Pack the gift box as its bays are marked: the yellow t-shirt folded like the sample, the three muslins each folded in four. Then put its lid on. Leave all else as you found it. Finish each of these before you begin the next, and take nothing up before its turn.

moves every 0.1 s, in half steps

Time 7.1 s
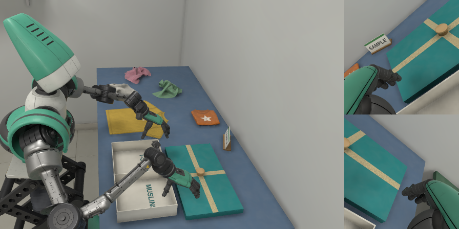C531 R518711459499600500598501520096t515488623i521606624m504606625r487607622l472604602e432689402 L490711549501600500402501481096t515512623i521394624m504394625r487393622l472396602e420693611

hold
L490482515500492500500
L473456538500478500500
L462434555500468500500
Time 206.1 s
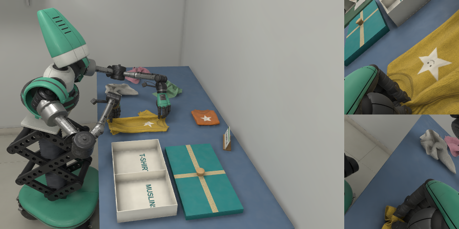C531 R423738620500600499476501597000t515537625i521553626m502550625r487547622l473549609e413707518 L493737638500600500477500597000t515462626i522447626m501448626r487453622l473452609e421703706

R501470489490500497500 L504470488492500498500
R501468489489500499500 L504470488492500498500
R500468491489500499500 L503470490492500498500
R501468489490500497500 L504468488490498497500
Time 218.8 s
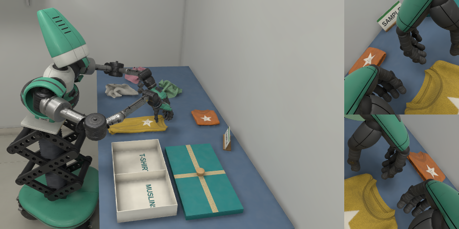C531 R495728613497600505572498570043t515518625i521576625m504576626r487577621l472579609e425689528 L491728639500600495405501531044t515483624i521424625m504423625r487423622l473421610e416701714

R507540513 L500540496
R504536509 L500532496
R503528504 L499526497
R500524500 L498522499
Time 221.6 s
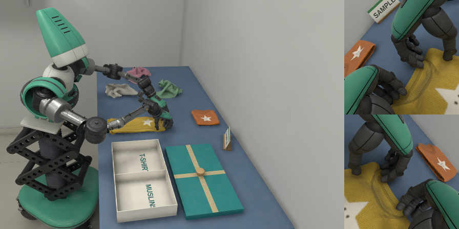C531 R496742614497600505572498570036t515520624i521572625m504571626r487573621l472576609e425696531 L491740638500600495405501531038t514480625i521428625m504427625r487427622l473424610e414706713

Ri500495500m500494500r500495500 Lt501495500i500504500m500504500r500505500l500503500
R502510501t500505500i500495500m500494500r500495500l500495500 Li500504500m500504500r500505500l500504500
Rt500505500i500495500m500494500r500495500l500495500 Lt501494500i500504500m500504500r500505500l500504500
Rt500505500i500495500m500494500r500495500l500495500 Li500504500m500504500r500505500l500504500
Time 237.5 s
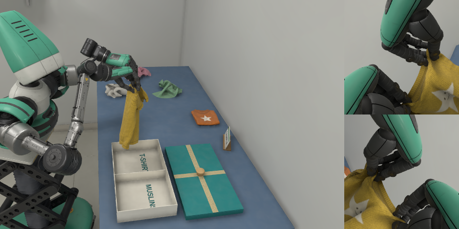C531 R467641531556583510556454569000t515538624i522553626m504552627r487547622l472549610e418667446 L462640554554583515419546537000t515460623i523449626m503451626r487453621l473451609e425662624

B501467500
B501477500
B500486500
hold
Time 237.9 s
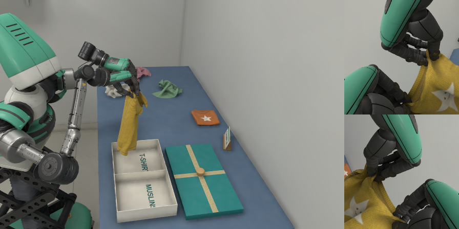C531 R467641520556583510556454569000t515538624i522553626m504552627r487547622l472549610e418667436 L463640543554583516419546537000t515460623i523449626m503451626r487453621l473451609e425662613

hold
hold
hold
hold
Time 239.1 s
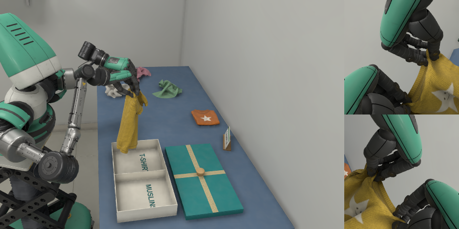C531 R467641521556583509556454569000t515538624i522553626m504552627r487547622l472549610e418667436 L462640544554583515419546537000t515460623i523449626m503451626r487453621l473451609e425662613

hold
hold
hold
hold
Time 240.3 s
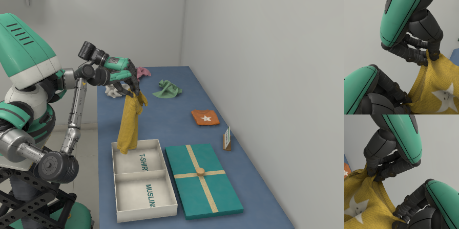C531 R467641521556583509556454569000t515538624i522553626m504552627r487547622l472549610e418667436 L462640544554583515419546537000t515460623i523449626m503451626r487453621l473451609e425662613

hold
hold
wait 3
R512502504502500492500 L512502504502500492500
R526504507504500484500 L526504507504500484500
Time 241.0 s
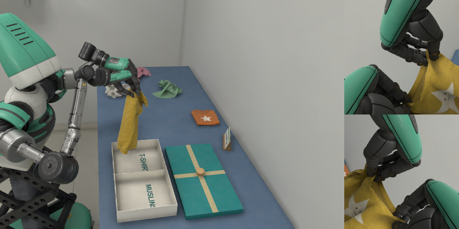C531 R467641521557582510555453569000t515538624i522553626m504552627r487547622l472549610e418667435 L463640544556582516420547537000t515460623i523449626m503451626r487453621l473451609e424663614

R534506509504500480500 L534506509506500480500
R536506508505500478500 L534506509505500478500
R535506507505500478500i496474487 L532508508505500478500
R535506507505500478500 L531506510505500478500
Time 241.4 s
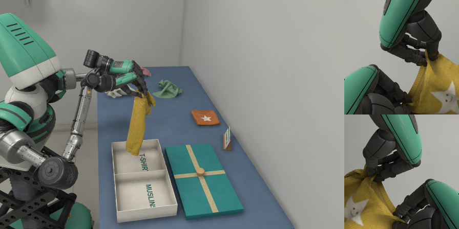C531 R475642523568572512548444567000t515538624i522553626m504552627r487547622l472549610e417672435 L470641546567572518428557539000t515459623i523449626m503451626r487453621l473451609e422666618

R534506509505500478500 L533506511505500478500
R536506510505500478500 L533506511505500478500
R536506508505500478500 L534506509505500478500
R535506507505500478500 L534506509505500478500
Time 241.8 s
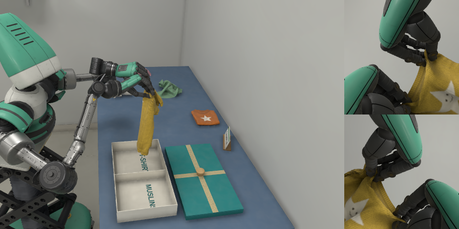C531 R483643525579560515538434565000t515538624i522553626m504552627r487547622l472549610e416677435 L478642548578560521438566542000t515459623i523449626m503451626r487453621l473451609e420670622

R535506507505500478500 L534508509505500478500
R536508510505500478500i496474487 L534508509507500479500
R536508508505500478500 L536506510507498479500
R532506508504500480500 L533506511504498480500
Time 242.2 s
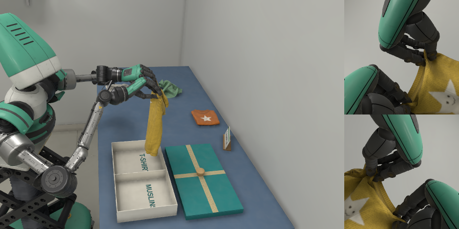C531 R491644527587547517527427563000t515538624i522553626m504552627r487547622l472549610e416683437 L486643550585547524447573544000t515459623i523449626m503451627r487453621l473451609e418673625

R520504504503500486500 L520504506503500486500
R508502502
hold
hold
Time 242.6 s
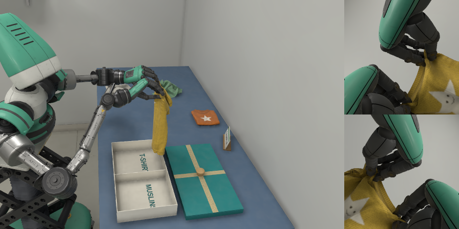C531 R493644528589543517524425562000t515538624i522553627m504552627r487547622l472549610e416686438 L487643550587543524451575545000t515459623i523449626m503451627r487453621l473451609e417675626

hold
L502500501
hold
hold
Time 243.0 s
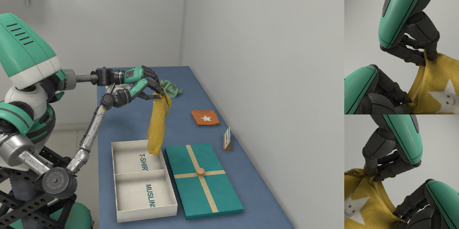C531 R493644528589543517524425562000t515538624i522553627m504552627r487547622l472549610e416686438 L488644550587543524451575545000t515459623i523449626m503451627r487453621l473451609e417675626

hold
hold
hold
hold
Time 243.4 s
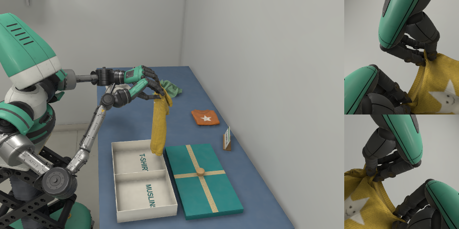C531 R493644528589543517524425562000t515538624i522553627m504552627r487547622l472549610e416686438 L488644550587543524451575545000t515459623i523449626m503451627r487453621l473451609e417675626

hold
hold
hold
hold
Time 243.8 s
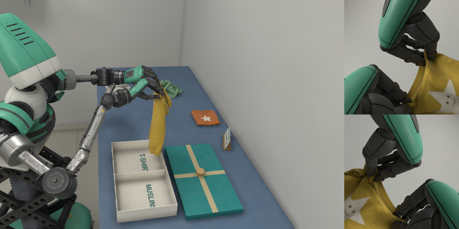C531 R493644528589543517524425562000t515538624i522553627m504552627r487547622l472549610e416686438 L488644550587543524451575545000t515459623i523449626m503451627r487453621l473451609e417675626

hold
hold
hold
hold
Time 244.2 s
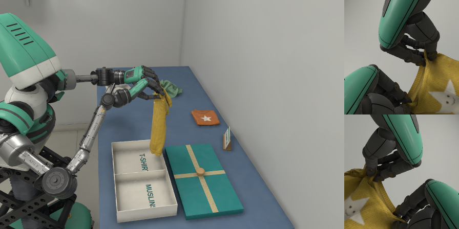C531 R493644528589543517524425562000t515538624i522553627m504552627r487547622l472549610e416686438 L488644550587543524451575545000t515459623i523449626m503451627r487453621l473451609e417675626

hold
hold
hold
hold
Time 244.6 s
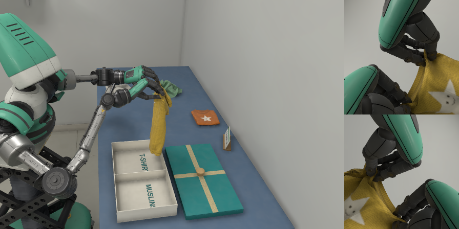C531 R493644528589543517524425562000t515538624i522553627m504552627r487547622l472549610e416686438 L488644550587543524451575545000t515459623i523449626m503451627r487453621l473451609e417675626

hold
hold
hold
hold
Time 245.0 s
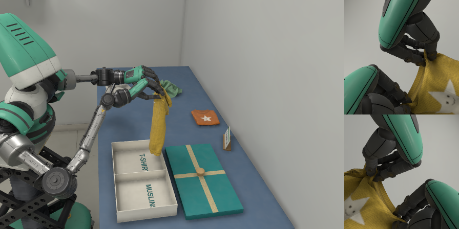C531 R493644528589543517524425562000t515538624i522553627m504552627r487547622l472549610e416686438 L488644550587543524451575545000t515459623i523449626m503451627r487453621l473451609e417675626

hold
hold
hold
hold
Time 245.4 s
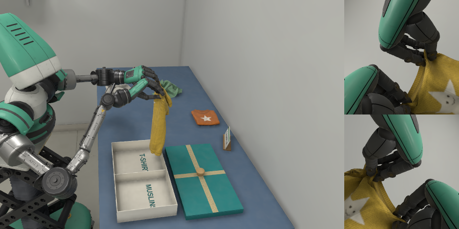C531 R493644528589543517524425562000t515538624i522553627m504552627r487547622l472549610e416686438 L488644550587543524451575545000t515459623i523449626m503451627r487453621l473451609e417675626

hold
hold
hold
hold
hold
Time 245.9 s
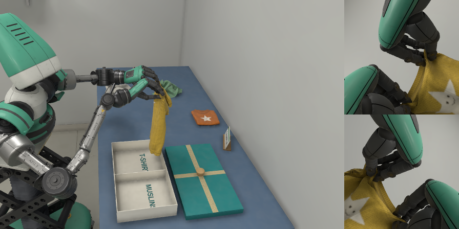C531 R493644528589543517524425562000t515538624i522553627m504552627r487547622l472549610e416686438 L488644550587543524451575545000t515459623i523449626m503451627r487453621l473451609e417675626

hold
hold
R498500499 L497500501
R487502495501500503500 L485502499499500502500e497494505
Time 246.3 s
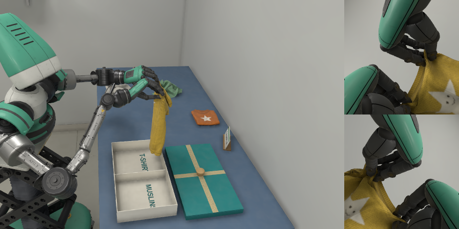C531 R492644528589543517524425562000t515538624i522553627m504552627r487547622l472549610e416686438 L487644550587543524451575545000t515459623i523449626m503451627r487453621l473451609e417675626

R472506492500498504500 L472508494498502504500
R463508489 L464508492
R464512487498498504500 L464510492498502504500
R465510488498498504500 L464510492498502504500
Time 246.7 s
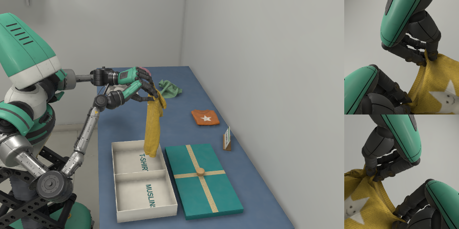C531 R485647526587545518525426562000t515538624i522553627m504552627r487547622l472549610e413687434 L480646549586545522450574544000t515459623i523449626m503451627r487453621l473451609e416675627

R467510489500498504500 L465512493500502504500
R464512490500498504500 L465512493500502504500
R466512491498498504500 L467512494500502504500
R477518492e485500481 L478518495
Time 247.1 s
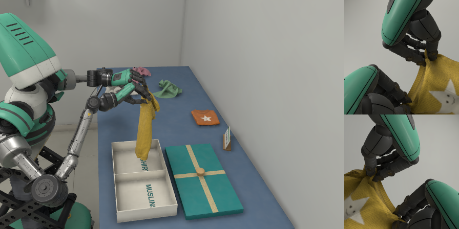C531 R479649524586548519526427563000t515538624i522553627m504552627r487547622l472549610e410688430 L474648547585548520449573545000t515459623i523449626m503451627r487453621l473451609e416676627

R490526497 L489526499e494506508
R500532500 L497530501500500500500
R502530501 L501530503
R500530500 L502532501
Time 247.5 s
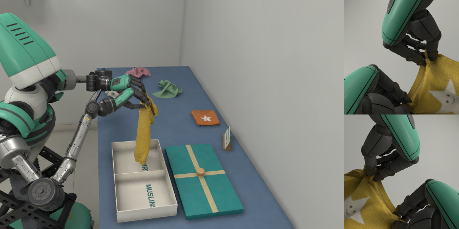C531 R478655524586548519526427563000t515538624i522553627m504552627r487547622l472549610e407690428 L473655547585548520448573545000t515459623i523449626m503451627r487453621l473451609e414678628

R501530498 L500530500
R501530498 L498530499
R503530499 L502528501
R511522501500500500500 L512520504
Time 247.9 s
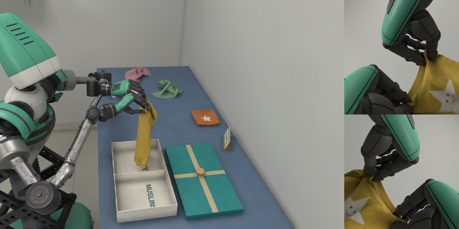C531 R478661524586548519526427563000t515538624i522553627m504552627r487547622l472549610e405693428 L473660547585548520449573545000t515459623i523449626m503451627r487453621l473451609e413681629

R520514504 L521512507
R527506505 L525506509
R528504506 L528506508
R528504506 L528506508
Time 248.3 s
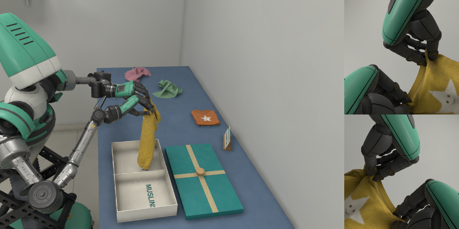C531 R483663525586548520526427563000t515538624i522553627m504552627r487547622l472549610e406694430 L478662548585548520448573545000t515459623i523449626m503451627r487453621l473451609e412682630

R526504507 L528506508
R526506507 L528504508e496496507
R527504505 L528504508e497494505
R527504505 L528504508
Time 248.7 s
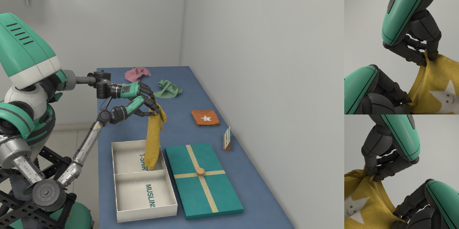C531 R489664526586548519527427563000t515538624i522553627m504552627r487547622l472549610e407695432 L484663549585548520448573545000t515459623i523449626m503451627r487453621l473451609e411682631

R525504504 L523506508
R516504504 L515504506
R506500501
hold
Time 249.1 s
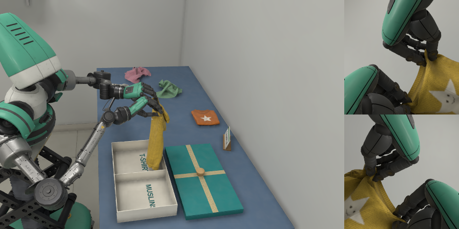C531 R491665527586548520526427563000t515538624i522553627m504552627r487547622l472549610e409695434 L486664550585548520448573545000t515459623i523449626m503451627r487453621l473451609e411682631

hold
hold
hold
hold
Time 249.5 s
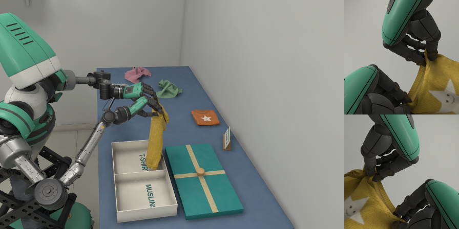C531 R491665527586548520526427563000t515538624i522553627m504552627r487547622l472549610e409695434 L486664550585548520449573545000t515459623i523449626m503451627r487453621l473451609e411682631

hold
hold
hold
hold
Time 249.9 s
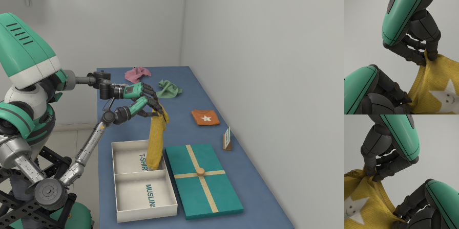C531 R491665527586548520526427563000t515538624i522553627m504552627r487547622l472549610e409695434 L486664550585548520449573545000t515459623i523449626m503451627r487453621l473451609e411682631

hold
hold
hold
hold
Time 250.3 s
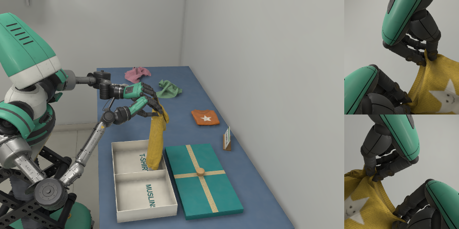C531 R491665527586548519526427563000t515538624i522553627m504552627r487547622l472549610e409695434 L486664550585548520449573545000t515459623i523449626m503451627r487453621l473451609e411682631

hold
hold
hold
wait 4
R514500503499500502500 L513500505
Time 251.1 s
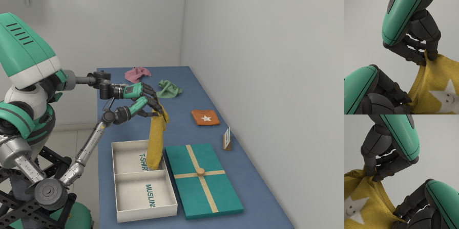C531 R491665527586548519526427563000t515538624i522553627m504552627r487547622l472549610e409695434 L486664550585548520449573545000t515459623i523449626m503451627r487453621l473451609e411682631

R527500505 L528500508501500503500
R535500507500500504500 L536502510500500504500
R535502507 L534500509
R533500506499500502500 L531500510499500502500
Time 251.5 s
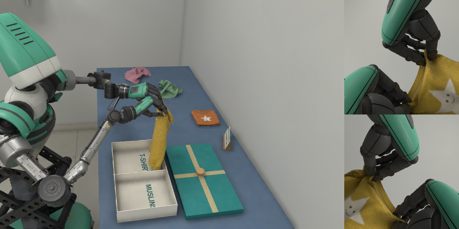C531 R497665528584550519528428564000t515538624i522553627m504552627r487547622l472549610e411693436 L492665551584550520447572545000t515459623i523449626m503451627r487453621l473451609e411682631

R528502506499500502500 L529500509499500502500
R519506503499500502500 L518506505
R506512501 L505512503
R496514498 L497516501
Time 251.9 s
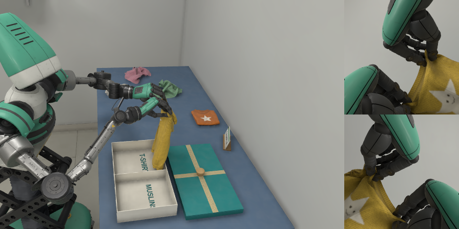C531 R501667529584551519529429564000t515538624i522553627m504552627r487547622l472549610e413693438 L496666552584551520446572545000t515459623i523449626m503451627r487453621l473451609e412683630

R495514497 L496516500
R496514498 L496514500
R495516497 L495516502502500501500
R488516496499500502500 L487516500500500504500e497498505
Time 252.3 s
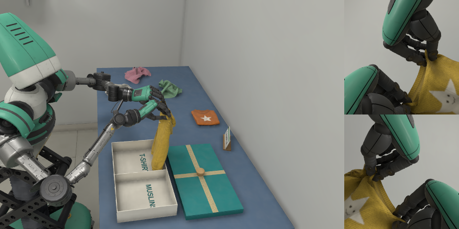C531 R500670529584551519529429564000t515538624i522553627m504552627r487547622l472549610e411695438 L495669552584550520447572545000t515459623i523449626m503451627r487453621l473451609e411684631

R479516493499500506500 L480516496499500506500
R474516493498500508500 L473516495499500506500
R472516492498500508500e489496483 L473516495499500506500
R474518493498500508500e489496483 L472516497498500508500
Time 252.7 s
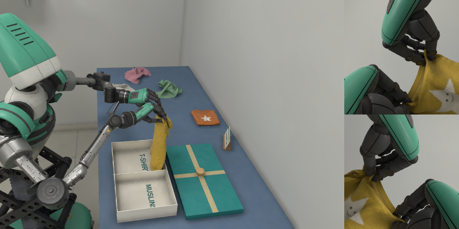C531 R496673528582554519531430565000t515538624i522553626m504552627r487547622l472549610e409696435 L491673551582554519444570545000t515459623i523449626m503451627r487453621l473451609e410684632

R474518493498500508500e488498484 L473516495498500508500
R474516493498500508500e490502485 L473516495498498508500
R472516492498502508500e488502484 L473516495498498508500
R472520492498502508500 L473520495498500508500
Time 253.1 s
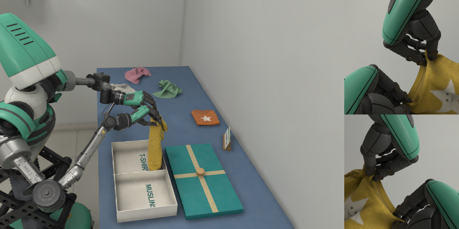C531 R490678527578559518535433565000t515538624i522553626m504552627r487547622l472549610e407696432 L485677550579559518440567543000t515459623i523449626m503451627r487453621l473451609e410686632

R472520492498500508500 L472520494500500509500
R472522494497500510500 L472522494499500511500
R472522492497500510500 L472520494499500511500
R472522492497500510500 L472522494497500510500
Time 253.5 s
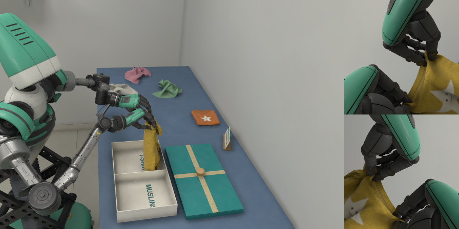C531 R484682525575564517539436566000t515538624i522553626m504552627r487547622l472549610e404696429 L479681548575564518436563543000t515459623i523449626m503451627r487453621l473451609e409687632

R472522492497500510500 L472522494497500510500
R472522492497500510500 L472522494497500510500
R472522492497500510500 L473522495499500511500
R472522492498500512500 L472522494499500511500
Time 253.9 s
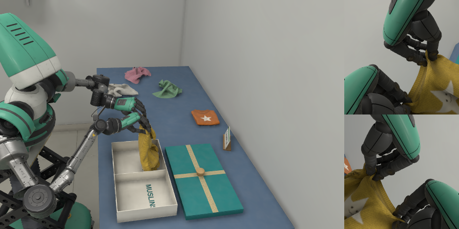C531 R479687524571569516543440567000t515538624i522553626m504552627r487547622l472549610e401697427 L473686547570569516431560542000t515459623i523449626m503451626r487453621l473451609e408689631

R472520494498500512500 L472522494499498511500e501502498
R472520492496500512500 L472520494497500510500e501502498
R470520493496500512500 L472520494496500512500e501502498
R471522491496500512500 L471520496498500512500
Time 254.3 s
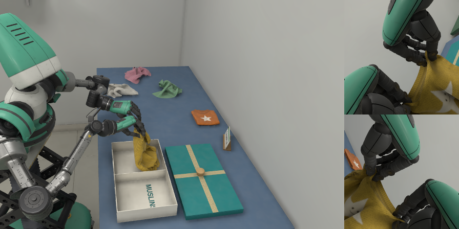C531 R473692523565575515548445569000t515538624i522553626m504552627r487547622l472549610e399696424 L467691545565575515427555541000t515459623i523449626m503451626r487453621l473451609e408690631

R472518494498500512500 L472518494498500512500
R472520494498500512500 L472520494498500512500
R472520492497500514500 L472520494498500512500
R471520491495500513500 L470518493498500512500
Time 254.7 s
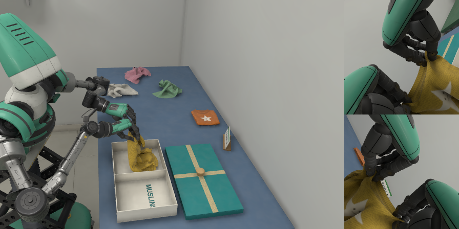C531 R467696521558580514552451569000t515538624i522553626m504552627r487547622l472549610e397696422 L461695544558580514423549540000t515459623i523449626m503451626r487453621l473451609e408691630

R472518492496500512500 L472518494498500512500
R482512495 L481512497
hold
hold
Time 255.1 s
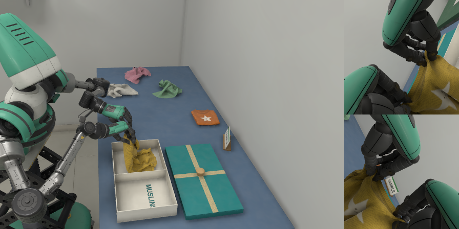C531 R463699520554583512554454570000t515538624i522553626m504552627r487547622l472549610e396696421 L457698543554583513420546539000t515459623i523449626m503451626r487453621l473451609e408692629

hold
hold
hold
R502496501 L502496501
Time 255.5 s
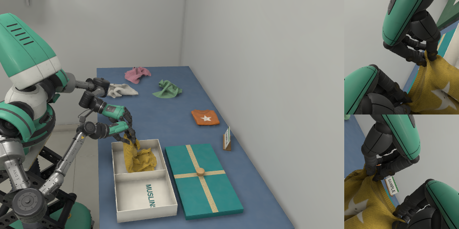C531 R463699520554583512555454570000t515538624i522553626m504552627r487547622l472549610e396696421 L457698543554583513420545539000t515459623i523449626m503451626r487453621l473451609e408692629

R508480502501500498500 L507482504499498497500
R514464503502500496500 L515464506501498494500
R519452503501502494500 L518454505502500492500
R519452503502502492500e520482509 L518452505502500492500
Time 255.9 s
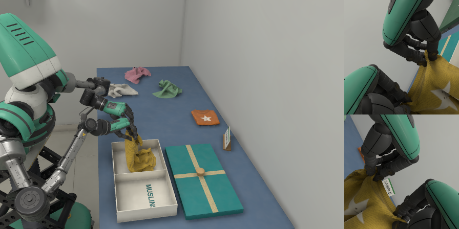C531 R464694521555582513554453570000t515538624i522553626m504552627r487547622l472549610e398694422 L459694544556582513421547539000t515459623i523449626m503451626r487453621l473451609e410691629

R519450503502500492500 L520452506502500492500
R519452503502500492500 L520452506502500492500
R519452503502500492500 L520452506502500492500
R520452504502500492500 L518452505502498492500e513476498
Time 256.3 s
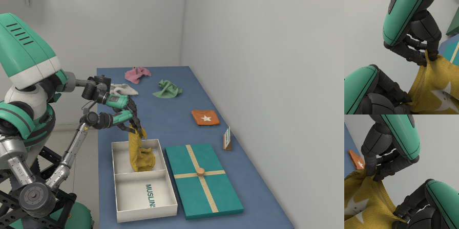C531 R469684522560579514551449569000t515538624i522553626m504552627r487547622l472549610e402691424 L463683545560578514424551540000t515459623i523449626m503451626r487453621l473451609e412687628

R520450504502500492500 L520452506502498492500
R519448503502500492500 L520452506502500492500
R516446504502500492500 L518450505502500492500
R516444504500500491500 L516444504502500492500
